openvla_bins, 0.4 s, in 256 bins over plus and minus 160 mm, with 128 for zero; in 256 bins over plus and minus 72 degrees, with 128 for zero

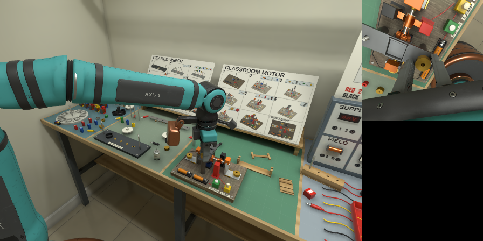R 84 124 706, -1 87 49, 12 48 -87, 32. Camera 558, 1 -87 -49

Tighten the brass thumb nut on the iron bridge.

128 128 128 128 128 128 0
